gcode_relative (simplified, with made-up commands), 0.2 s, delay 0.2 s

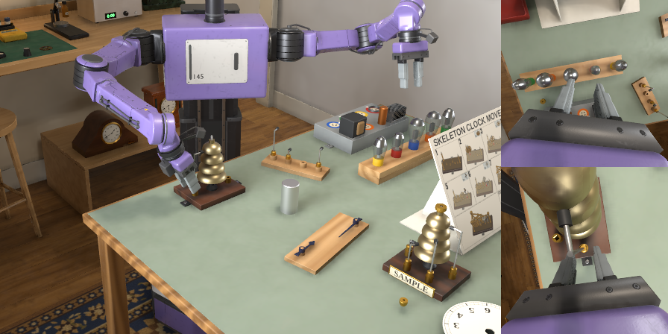R 561 -119 58, -21 35 -91, 85 53 0, 34. L 375 557 259, 29 6 -96, 20 -98 0, 38. Base. Camera 2053 -203 917, -87 15 -47, 15 99 3

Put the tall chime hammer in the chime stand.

T1 G91 G1 X-3.2 Y6.9 Z42.6 A0.0 B0.0 C1.9 S34.0
